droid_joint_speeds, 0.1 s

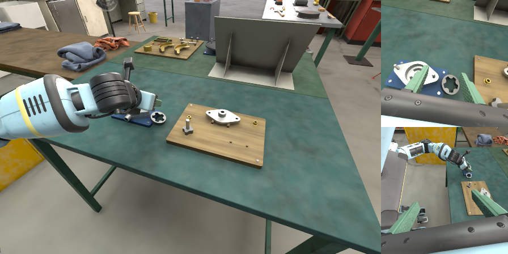R joints 114 48 -21 120 -57 91 -6, 345 -165 397, 14 81 -57, 98 -4 19, 110. L joints 104 52 -75 110 -144 70 56, 649 261 97, 79 3 -61, -5 -99 -12, 65. Torso joints 375. Camera 207 18 422, 72 16 -68, 22 -98 0

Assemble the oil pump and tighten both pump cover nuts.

[0.00, 0.00, 0.00, 0.00, 0.00, 0.00, 0.00, 0.00, 0.05, -0.53, -0.15, -0.10, -0.38, 0.97, 0.44, 0.41, 0.000]
